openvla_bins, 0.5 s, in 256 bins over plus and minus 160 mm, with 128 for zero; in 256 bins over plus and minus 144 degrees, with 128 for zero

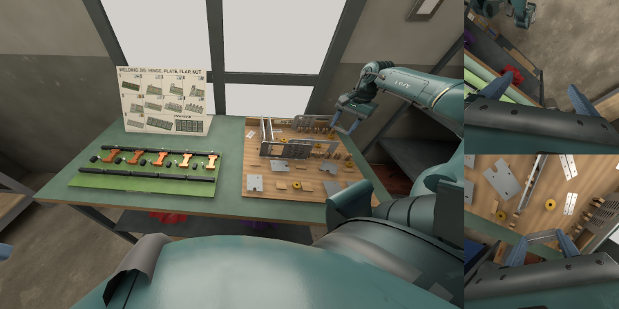R 443 -108 626, 0 69 72, -59 -58 56, 57. L -418 173 224, 0 70 72, -89 33 -32, 110. Base. Head -25 46. Camera 491, 0 -70 -72

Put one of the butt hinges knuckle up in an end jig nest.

128 117 117 128 128 128 119 128 128 128 128 128 128 255 128 128 128 128 128
